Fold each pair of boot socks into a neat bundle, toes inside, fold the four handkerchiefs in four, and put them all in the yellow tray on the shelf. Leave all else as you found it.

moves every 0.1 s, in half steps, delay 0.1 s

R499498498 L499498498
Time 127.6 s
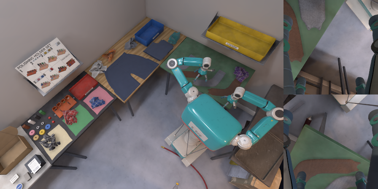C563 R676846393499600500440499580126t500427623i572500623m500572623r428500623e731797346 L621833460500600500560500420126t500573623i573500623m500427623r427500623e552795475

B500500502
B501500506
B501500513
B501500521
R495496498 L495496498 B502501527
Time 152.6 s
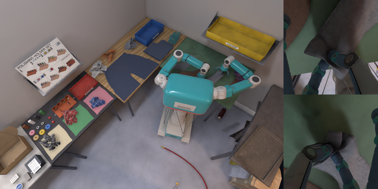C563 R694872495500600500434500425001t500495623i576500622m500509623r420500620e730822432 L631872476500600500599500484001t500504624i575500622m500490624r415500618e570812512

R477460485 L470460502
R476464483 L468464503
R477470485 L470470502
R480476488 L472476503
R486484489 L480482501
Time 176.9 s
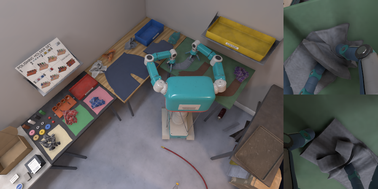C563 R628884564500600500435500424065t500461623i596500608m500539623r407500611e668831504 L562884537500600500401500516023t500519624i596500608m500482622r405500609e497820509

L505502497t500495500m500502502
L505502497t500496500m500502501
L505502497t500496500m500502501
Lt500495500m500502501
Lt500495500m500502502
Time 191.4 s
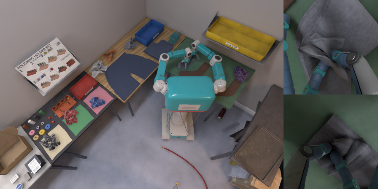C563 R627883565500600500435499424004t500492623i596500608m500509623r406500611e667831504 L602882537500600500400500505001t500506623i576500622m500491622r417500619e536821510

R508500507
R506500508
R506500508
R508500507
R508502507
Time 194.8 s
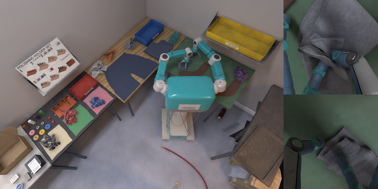C563 R632880570499600500435500424030t500479623i596500608m500522623r406500611e664829505 L602882537500600500400500505001t500506623i576500622m500491622r417500619e536821510

R495506489
R496508493
R498510496
R499512498
R499508498
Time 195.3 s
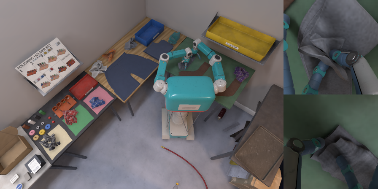C563 R631883568499600500435499424028t500479623i596500608m500521623r406500611e666831504 L602882537500600500400500505001t500506623i576500622m500491622r417500619e536821510

hold
hold
hold
R500502500m500501501
hold
R499502498
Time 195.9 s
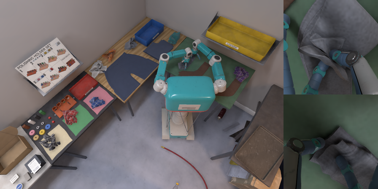C563 R631884568499600500435499424028t500479623i596500608m500520623r406500611e665831504 L602882537500600500400500505001t500506623i576500622m500491622r417500619e536821510

hold
R502504499
Rm500502502
hold
Rm500503502
hold
hold
Rm500504502r497500497
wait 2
R499504498t500505500m500497501r497500498
R497504495m500496501
R496504493t500505500m500496501
R496504493t500505500m500496501
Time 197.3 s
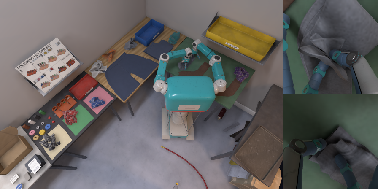C563 R630884567499600500435499424020t500483623i596500608m500517623r405500610e665832504 L602882537500600500400500505001t500506623i576500622m500491622r417500619e536821510

R496504493t500505500m500496501
R496504493t500505500m500496501
R496504493t500506500m500497501
R497504495t500506500m500497501
R498504496t500506499m500497501
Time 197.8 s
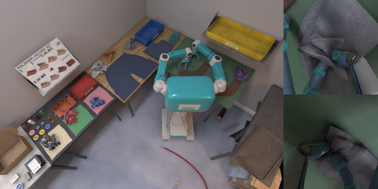C563 R629884566499600500435499424006t500489624i596500608m500509622r404500609e667832504 L602882537500600500400500505001t500506623i576500622m500491622r417500619e536821510

Rt500507499m500497501
Rt500507496m500495497
Rt500518489i497500503m500481487r504500503
Rt500526481i495500504m500470475r505500504
Rt500528479i495500504m500467471r505500504
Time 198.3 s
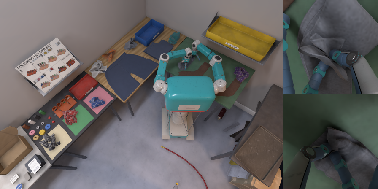C563 R628884566499600500435500424000t500493624i596500609m500506622r405500609e667832504 L602882537500600500400500505001t500506623i576500622m500491622r417500619e536821510

Ri495500504r505500504
Ri495500504r505500504
Ri495500504r506500504
Ri494500504r506500504
Ri494500504r506500504
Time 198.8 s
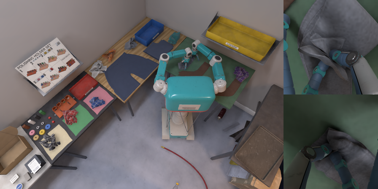C563 R628884566499600500435500424000t500493624i588500615m500506622r413500615e667832504 L602882537500600500400500505001t500506623i576500622m500491622r417500619e536821510

Ri494500503r506500503
Ri495500503r506500503
Ri496500502
Ri496500502r505500502
L500498500
Ri497500501 Lt500478484i502500499m500529477r499500499
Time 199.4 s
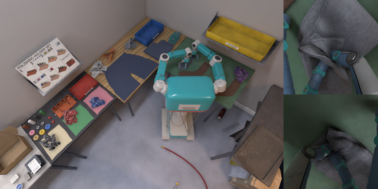C563 R628884566499600500435500424000t500493624i579500620m500506622r422500621e667832504 L602882537500600500400500505001t500506623i576500622m500491622r417500619e536821510

Ri497500501 Lt500491492i510500495m500515490r494500496
L499498498t500506498i514500492m500498499r490500492
L499496498t500510500i515500491m500492501r489500492
L499494498t500510501i511500492m500490502
L501492497t500508501i508500494m500491502r494500495
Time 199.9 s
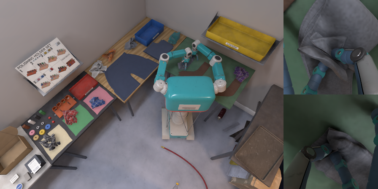C563 R628884566499600500435500424000t500493624i575500622m500506622r425500622e667832504 L602882537500600500400500505008t500512622i588500615m500490622r410500614e536821510

L502490499t500505501m500497501r497500497
L500486500r497500497
L500480500t500500501m500501500
L499474498t500498500
L500470500
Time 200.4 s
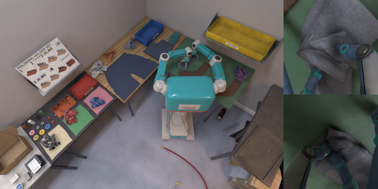C563 R628884566499600500435500424000t500493624i575500622m500506622r425500622e667832504 L602879537500600500400500505023t500520624i596500609m500483623r404500609e536819510

L500466500
L500474500t500499500
L501488497
hold
hold
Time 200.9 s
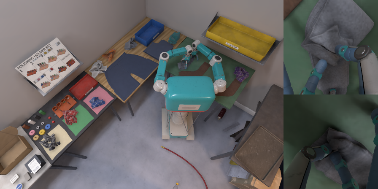C563 R628884566499600500435500424000t500493624i575500622m500506622r425500622e667832504 L602873537500600500400500505021t500517623i596500609m500483623r404500608e535816510

hold
R499502498 L496494500t500498500m500502500
R499498498 L491492500t500494500m500505500
R498494496 L482486500m500505500
R498488496 L475482499t500494500m500506500
R497480495 L464476500t500497498m500505498
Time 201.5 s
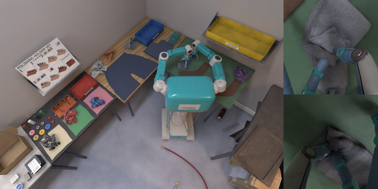C563 R628884566500600500435499424000t500494624i575500622m500506622r425500622e667832504 L600872537500600500400500505012t500512624i596500609m500486624r404500608e533815510

R496474493501502497500 L458474501t500489494i498500501m500515491r503500503
R496474493 L455476500t500496498i500500499m500505497r501500501
R495474494 L453480499t500493497i497500502m500510495r504500503
R494476492 L451484500497502499500t500494497i495500504m500509495r505500504
R492476488 L450488503t500501501m500500501r505500504
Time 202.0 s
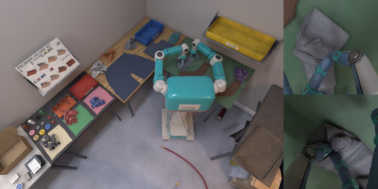C563 R627879564501600500434500425000t500494624i575500622m500506622r425500622e667830504 L589866538500600500400500505000t500505621i594500610m500495620r406500610e522811511

R491478487500502500500 L450490503500504500500i495500504r505500504
R489478488 L447490502t500503502i505500496m500495503r495500496
R487478484500502500500 L447492502500504500500m500497502
R487478482 L447492502
R486480480500502500500 L447492502500502500500
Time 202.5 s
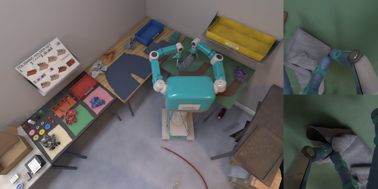C563 R625873561501600500433501426000t500494624i575500622m500506622r425500622e668828504 L575864539501600500400501508002t500508623i593500611m500492622r406500611e509810511

R483482479500502500500 L447494502500504500500
R482482478500504500500 L447496502
R479482477500508500500 L447496502500504500500
R476484474500512500500 L447496502501504502500
R471484470500512500500 L447498502501504502500
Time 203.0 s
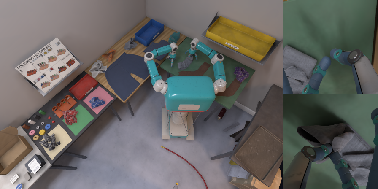C563 R620869556501600500430501428000t500494624i575500622m500506622r425500622e669826504 L561863540501600500401501511003t500508623i596500609m500492623r404500609e496810508

R469484469501514502500 L448498499498504501500
R464486469501514502500 L453496499500504500500
R468488471498512501500 L459496498500504500500
R472490476500510500500 L466498499
R482494482500506500500 L477498498
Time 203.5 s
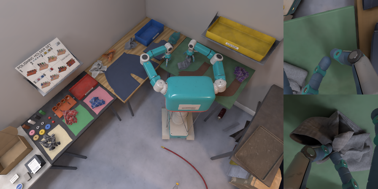C563 R612866549500600500422500437000t500494624i575500622m500506622r425500622e667826504 L548863540500600500401500515003t500508623i596500609m500492623r404500609e486810504

R489494488500504500500 L487498500500502500500
R495496494
hold
hold
hold
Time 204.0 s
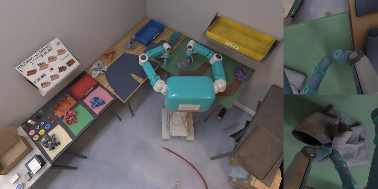C563 R609865546501600500420500440000t500494624i575500622m500506622r425500622e666827505 L544864541500600500401500516003t500508623i596500609m500492623r404500609e483810502

hold
hold
hold
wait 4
R498496496
R493496495500502500500
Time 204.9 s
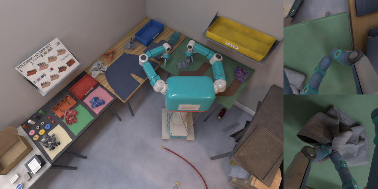C563 R609865546501600500420500440000t500494624i575500622m500506622r425500622e666827505 L544864541500600500401500516003t500508623i596500609m500492623r404500609e483810503

R487496493500504500500
R484498490500508500500
R478498487500510500500
R472498485500510500500
R472500485501512502500 L498496496
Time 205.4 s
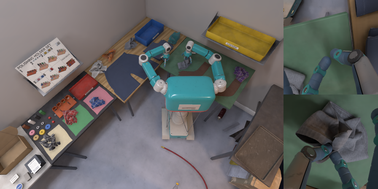C563 R605865544501600500417500444000t500494624i575500622m500506622r425500622e663827505 L545864541500600500401500516003t500508623i596500609m500492623r404500609e483810503

R472502485501514502500e483500502
R472502485500512500500e482498500
R472502485500512500500e482500500
R472506485500510500500
R474508484500510500500
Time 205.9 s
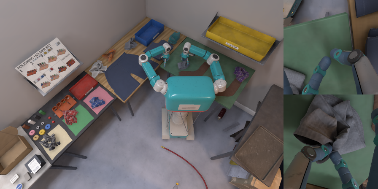C563 R597867540500600500411500455000t500494624i575500622m500506622r425500622e659827505 L544863540500600500401500516003t500508623i596500609m500492623r404500609e483810502

R474512484501510502500
R475516486501508502500
R479518488500508500500
R479520488500508500500
R481520489500508500500
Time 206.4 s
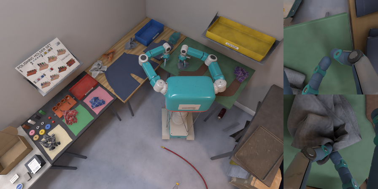C563 R590871537500600500407500463000t500494624i575500622m500506622r425500622e654830505 L544863541500600500401500516003t500508623i596500609m500492623r404500609e483810502

R485522492500506500500
R490520494500504500500
R493516495
R494510496500502500500
R496506497
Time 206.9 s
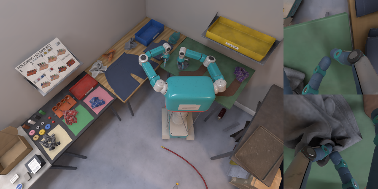C563 R587877536500600500406500467000t500494624i575500622m500506622r425500622e651833504 L544863541500600500401500516003t500508623i596500609m500492623r404500609e483810502

hold
hold
hold
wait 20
R496502497
R496504497
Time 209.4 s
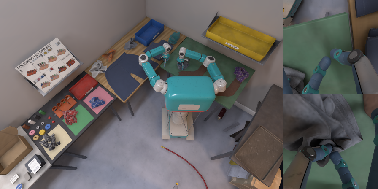C563 R587878536500600500406500467000t500494624i575500622m500506622r425500622e651833504 L544863541500600500401500516003t500508623i596500609m500492623r404500609e483810502

R496506497
R499506498
R499506498
R499502498
R499500498
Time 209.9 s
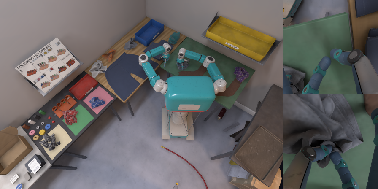C563 R586880536500600499406500467000t500494624i575500622m500506622r425500622e650835504 L544863541500600500401500516003t500508623i596500609m500492623r404500609e483810502

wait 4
Rt500523483i503500499m500471476r497500499
Rt500511491i510500495m500485489r489500495
Rt500497498i517500489m500502499r484500491
Rt500493499i515500490m500508501r486500491
Rt500493500i511500492m500509502r491500493
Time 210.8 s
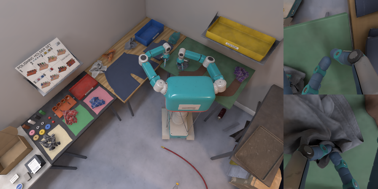C563 R586880536500600499406500467002t500491623i587500615m500506621r412500616e650835504 L544863541500600500401500516003t500508623i596500609m500492623r404500609e483810502

Rt500494501m500508502r493500494
Ri504500497m500503501
hold
Rm500499500
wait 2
R501494497
R499490498
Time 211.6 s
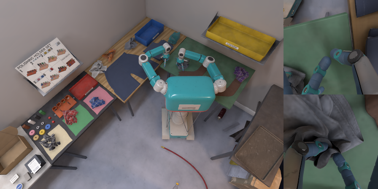C563 R586880536500600499406500467015t500485623i597500608m500514623r404500608e650835504 L544863541500600500401500516003t500508623i596500609m500492623r404500609e483810502

R499486498t500501500
R496480497
R496474496
R496468496
R496462496
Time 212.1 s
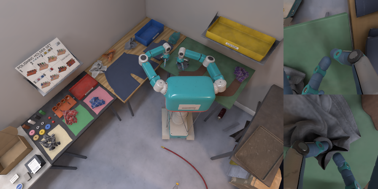C563 R585876535500600500406500467014t500486623i597500608m500514623r404500608e650833504 L544863541500600500401500516003t500508623i596500609m500492623r404500609e483810502

R496460497
R499464498
R499474498
hold
hold
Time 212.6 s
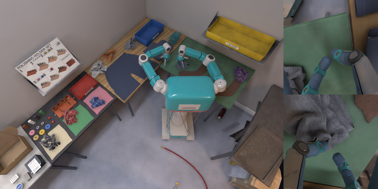C563 R585868535500600499406500467014t500486623i597500608m500514623r404500608e649828504 L544863541500600500401500516003t500508623i596500609m500492623r404500609e483810502

R502498499t500501500m500499500
R507496496t500505500m500495500
R513496495
R526494494t500503498m500494497e535486503
R540494491500496500500t500510494i498500502m500484491r504500503e551478503
